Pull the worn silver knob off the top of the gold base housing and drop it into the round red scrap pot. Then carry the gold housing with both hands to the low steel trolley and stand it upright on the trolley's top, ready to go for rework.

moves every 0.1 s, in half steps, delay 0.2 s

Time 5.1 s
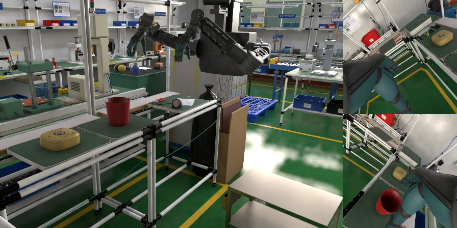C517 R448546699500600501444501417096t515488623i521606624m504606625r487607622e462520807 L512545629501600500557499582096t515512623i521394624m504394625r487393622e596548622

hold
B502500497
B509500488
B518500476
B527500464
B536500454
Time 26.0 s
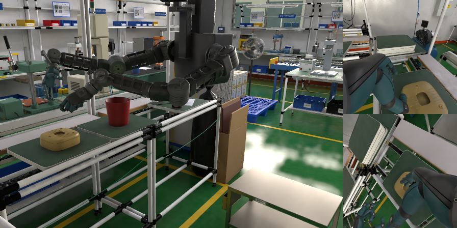C517 R350581617564529429442579480096t515488623i521606624m504606625r487607622e416564693 L379602584455582534560500580034t515487610i515420610m506456574r490460566e505575569

R500508500e500508500 L502510500e501504496
R500524500e500524500 L502524502e499518496
R500540500e500538500 L500538500e498536500
R500550500e500546500 L500548500e500546502
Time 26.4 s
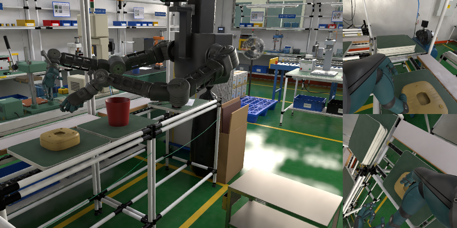C517 R350582617564530429442579480096t515488623i521606624m504606625r487607622e416564693 L379603584455582534560500580034t515487610i515420610m506456574r490460566e505575569

R500552500e502548500 L500552500e500548502
R500548500e502546500 L500548500e500546502
R500540500e500542500 L500542500e500542500
R500542500e500542500 L500542500e500542500
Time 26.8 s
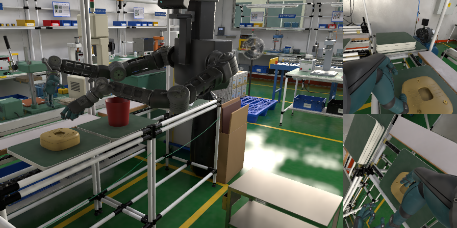C517 R350592617564530429442579480096t515488623i521606624m504606625r487607622e416574693 L379613584455582534559500580034t515487610i515420610m506456574r490460566e505584569

R500542500e500542500 L500542500e500540500
R500534500e500538500 L500534500e498538500
R500518500e498528500 L500518500e498526498
hold
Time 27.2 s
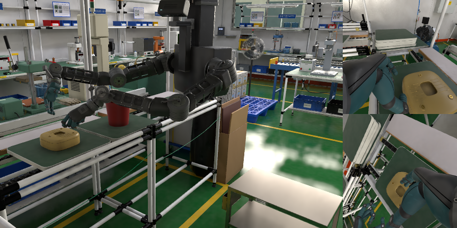C517 R350602617564529429442579480096t515488623i521606624m504606625r487607622e416583693 L379622584455582534560500580034t515487610i515420610m506456574r490460566e505594569

hold
hold
hold
hold
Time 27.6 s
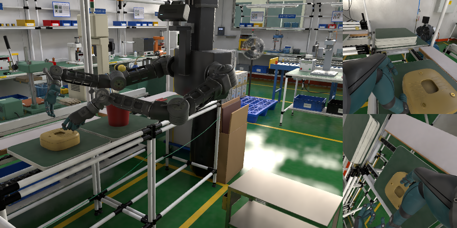C517 R350604617564529429442579480096t515488623i521606624m504606625r487607622e416586693 L379624584454582534559500580034t515487610i515420610m506456574r490460566e505597569

hold
Re495494515
Re491490523
R502500500e491490523
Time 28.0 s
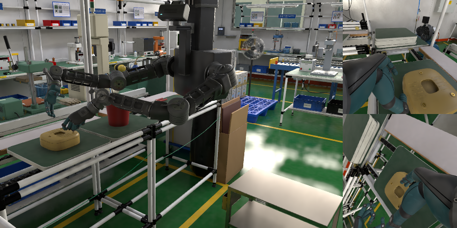C517 R350604617564530429442579480096t515488623i521606624m504606625r487607622e416586693 L379624584455582534559500580034t515487610i515420610m506456574r490460566e505597569

Re493490523
Re491486521
R500500500500498500500e493482513
R500500500e494482511
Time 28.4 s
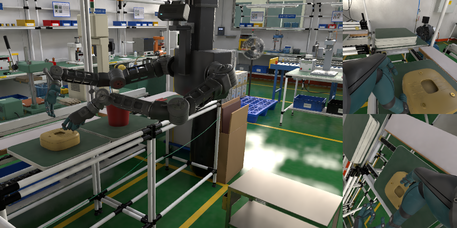C517 R350604617564530429442579480096t515488623i521606624m504606625r487607622e414584698 L379624584455582534560500580034t515487610i515420610m506456574r490460566e505597569

R500502500e495484515
Re496484518
Re495480515
R502500500e495482515
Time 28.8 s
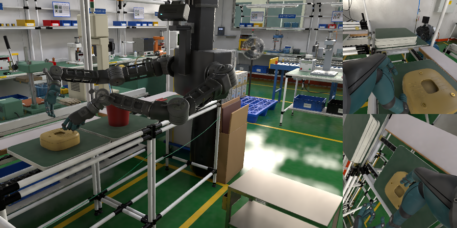C517 R350604617564530429442579480096t515488623i521606624m504606625r487607622e413580701 L379624584455582534560500580034t515487610i515420610m506456574r490460566e505597569

Re494482511
hold
R500500500e497490503
hold
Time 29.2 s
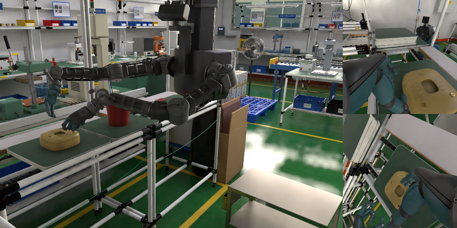C517 R350604617564530429442579480096t515488623i521606624m504606625r487607622e411576704 L379624584455582534560500580034t515487610i515420610m506456574r490460566e505597569

hold
hold
Li500499501
Lt501507505i500489503m499498509r500500503
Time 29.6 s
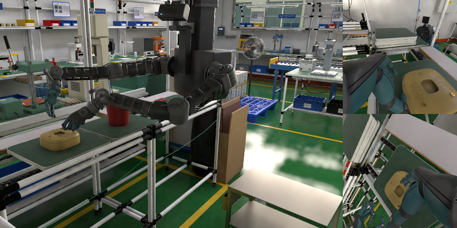C517 R350604617564530429441579480096t515488623i521606624m504606625r487607622e411575705 L379624584455582534560500580034t515487610i515420610m506456574r490460566e505597569

Lt501522510i501473504m498482530r499495523
Lt501536505i504461499m497443540r497462547
Lt499541492i506465494m498420524r496425540
Lt499529487i505478493m500436506r498422517
Li503489495m501467494r501449495
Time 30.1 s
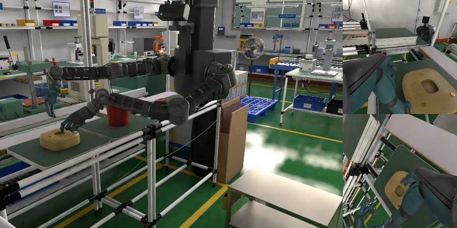C517 R350604617564530429442579480096t515488623i521606624m504606625r487607622e411575705 L379625584455582534560500580076t516507619i516393615m504439605r489454592e505597569

Li501496498m501487495
Lr501489494
Rt502501500i500501499
Rt527518502i501506497m500506499r500502499
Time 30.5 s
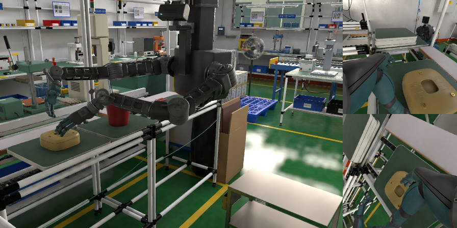C517 R350604617564530429442579480096t515488623i521606624m504606625r487607622e411575705 L379625584455582534560500580096t515536607i521370607m504373610r487377609e505597569

Rt554548492i503523488m500519496r499511496
Rt557576473i504530481m500534487r497525488 Lr500499499
Rt526589455i504527480m500534484r496529483
Rt490573458m500527482r497520487
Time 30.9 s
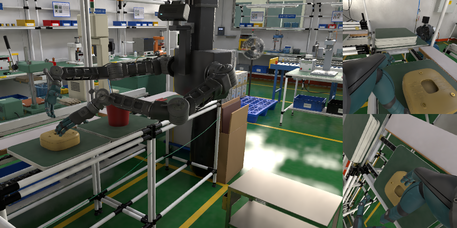C517 R350604617564530429442579480095t542504625i522614621m504614624r487610620e411575705 L379624584455582534560500580096t515536606i521370607m504370609r488370605e505597569

Rt478543474r498510492
Rt487516489i501504495m501506493r499508492
Rt491506498i501503496
R500512498 L498510500t500496505i500505505m500506505r500505505
